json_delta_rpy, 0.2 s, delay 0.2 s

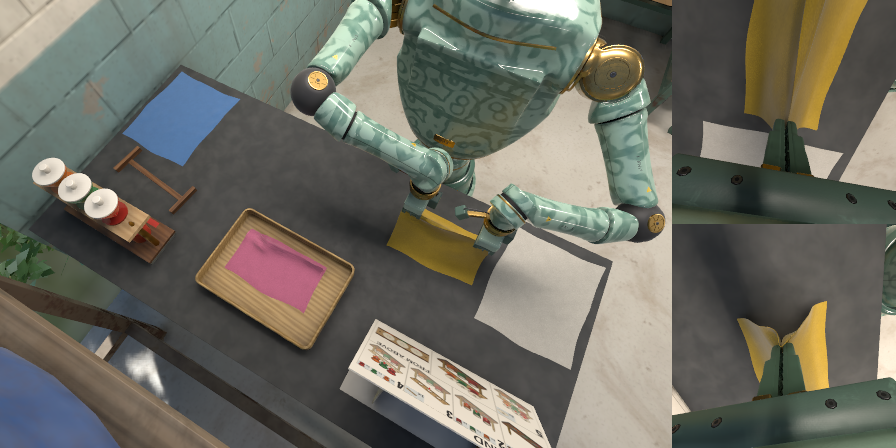R 363 17 111, 0 1 -100, -100 -1 0, 2. L 366 198 112, 1 0 -100, -100 -1 -1, 2. Base. Camera 826 66 1035, -33 -21 -92, -49 87 -2

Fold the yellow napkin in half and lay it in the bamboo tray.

{"right": {"position": {"x": -0.6, "y": -0.3, "z": 21.3}, "grip": 0.00}, "left": {"position": {"x": -0.5, "y": -0.3, "z": 21.9}, "grip": 0.00}}
